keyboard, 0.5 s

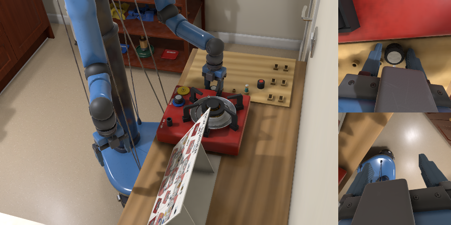R -286 1113 893, 1 100 -5, -84 -2 -55, 94. L 99 1233 1333, -3 100 -6, -85 0 53, 50. Base. Camera 1259, -6 71 70, 100 8 0

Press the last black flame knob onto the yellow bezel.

L> d1 x24
